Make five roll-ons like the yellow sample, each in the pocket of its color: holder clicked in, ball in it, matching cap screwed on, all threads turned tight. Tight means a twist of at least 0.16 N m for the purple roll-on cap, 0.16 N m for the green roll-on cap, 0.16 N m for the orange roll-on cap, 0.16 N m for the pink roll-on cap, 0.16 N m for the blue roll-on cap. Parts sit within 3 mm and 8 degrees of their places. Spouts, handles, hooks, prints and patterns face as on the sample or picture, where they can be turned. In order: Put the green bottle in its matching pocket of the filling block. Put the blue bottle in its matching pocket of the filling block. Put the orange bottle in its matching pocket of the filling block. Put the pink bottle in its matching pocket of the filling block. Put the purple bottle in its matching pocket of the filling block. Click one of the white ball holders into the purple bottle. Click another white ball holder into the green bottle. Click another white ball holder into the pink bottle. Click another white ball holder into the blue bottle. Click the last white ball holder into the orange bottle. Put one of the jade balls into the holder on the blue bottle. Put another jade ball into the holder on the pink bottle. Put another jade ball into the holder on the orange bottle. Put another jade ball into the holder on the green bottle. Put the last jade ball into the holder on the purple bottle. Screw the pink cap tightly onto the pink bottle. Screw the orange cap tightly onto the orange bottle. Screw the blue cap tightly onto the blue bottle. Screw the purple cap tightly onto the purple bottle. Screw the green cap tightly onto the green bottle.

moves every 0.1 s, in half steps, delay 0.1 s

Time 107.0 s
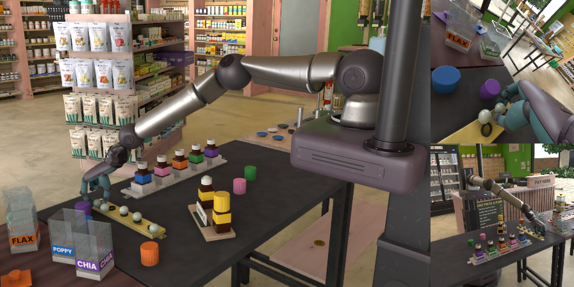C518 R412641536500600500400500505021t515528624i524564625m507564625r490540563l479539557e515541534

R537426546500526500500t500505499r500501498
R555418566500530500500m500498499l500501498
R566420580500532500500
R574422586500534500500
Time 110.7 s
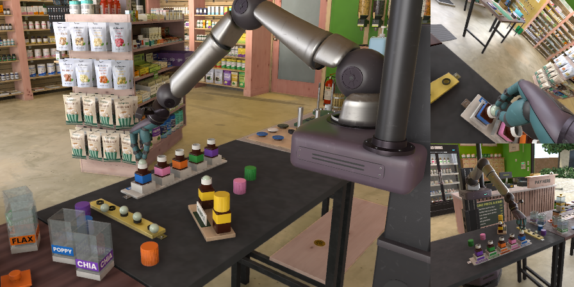C518 R440615572500600500417500556004t515537625i524555626m507557625r490540566l478539559e524502535

R501546498t500504499m500497500
R505552497t501514495i498493497m499495498r500500499l501500499
R507546495498500499500t500510497i499495498m499497498r500500498l501500498
hold
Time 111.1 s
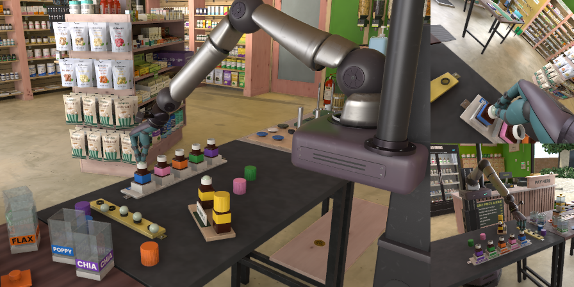C518 R440618573499600501417498556000t515539625i524550626m506554625r490540566l478539559e522504534

Rr500500498
hold
hold
R508524499t501507498i499499500m500498500
R507504495t501497500i501508501m501506501r500500501l500500501
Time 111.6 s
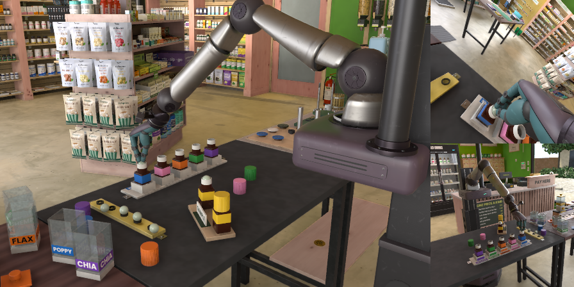C518 R440618572499600501417498556000t515540625i524549625m506555625r490540563l479539557e522505535

R500482482t500485500i500518501m501514501r500500502l500500502
R489466463t500481500i500520500m500516501
R472468433500502500500t500481500i500515498m500513500r500500502
R459486407t500491500i500510498e450484425
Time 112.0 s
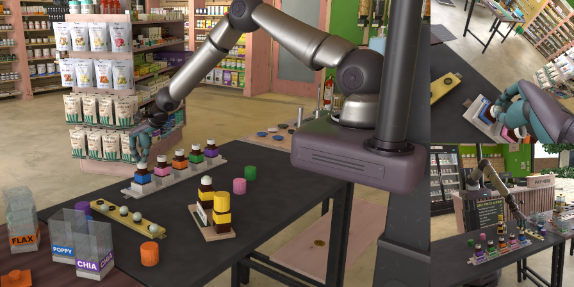C518 R439617570500600500417500556021t515529625i524563627m506567626r490540565l479539559e522502533

R451514390500502500500t500497500m500502500
R446532386500502500500
R447542387500504500500t500501500
R448548390
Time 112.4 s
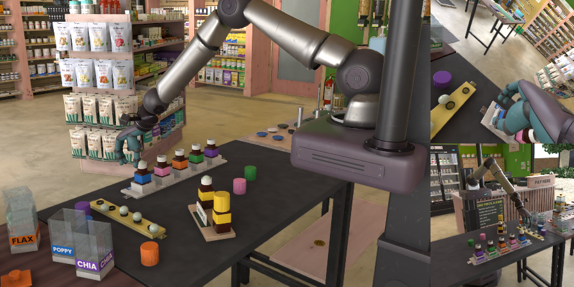C518 R433616557500600500418500557037t515520624i524572625m506573625r490540566l479539559e514501520

R449556391
R453562397500502500500
R460562413500502500500
R471556435
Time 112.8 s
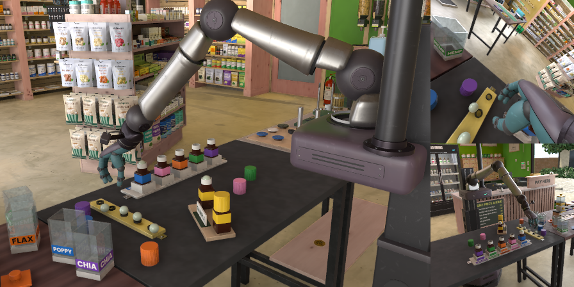C518 R424624539500600500419500558037t515521624i524573625m506573625r490540566l479539559e504508504

R485538462502502501500
R494520482
hold
hold
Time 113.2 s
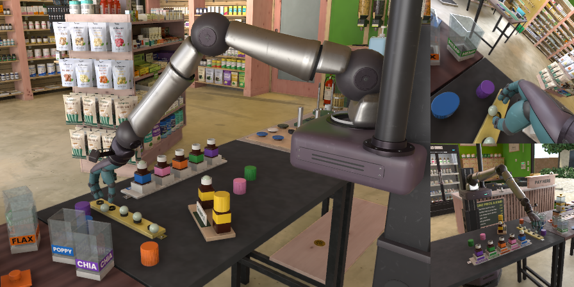C518 R419633529500600500420500559037t515521624i524573625m506573625r490540566l479539559e500515497

R503500500
hold
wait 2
R503520500t500505500i500491501m500495500
R504540498e492538504
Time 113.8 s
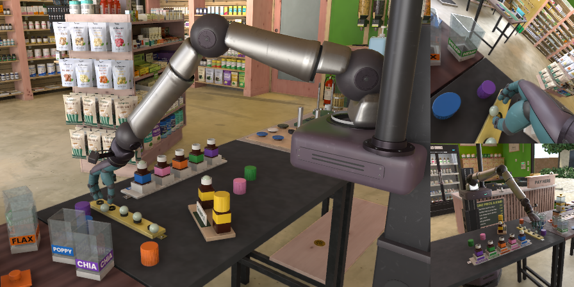C518 R419633529500600500420500559037t515521624i524573625m506573625r490540566l479539559e500516496

R504546498t500505500i500495500m500495500e492542504
R503534500t500505500i500497500m500494500e495532503
Rt500504500e497520500
Rt500503499i499496499m500498499r500500499
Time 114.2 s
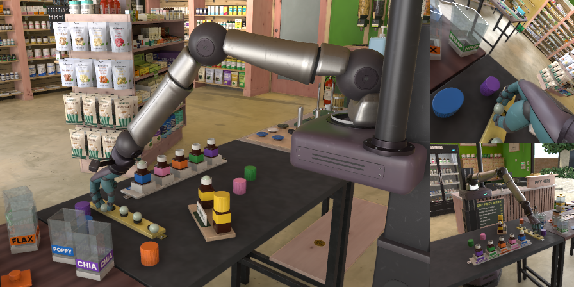C518 R419639528500600500420500559025t515526624i524565626m506568626r490540566l479539559e499521496

R503502500t500505499i499494499m500499499r500500497l501500498
Rt500506499i499494499m500498499
Rt500505499i500496500r500500497l501500497
Rr500500497
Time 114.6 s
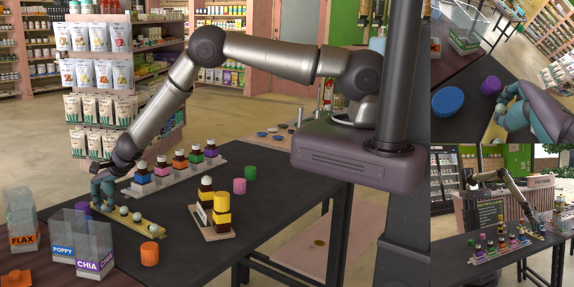C518 R419640528500600500420500559021t515528624i524563626m506565625r490540565l479539558e498522496

Rt501504499m500499500l500501498
Rr500501498
Rt501503499i499497499
R504500498t501502500r500501500
Ri499498499m500499500r500500501l500500501
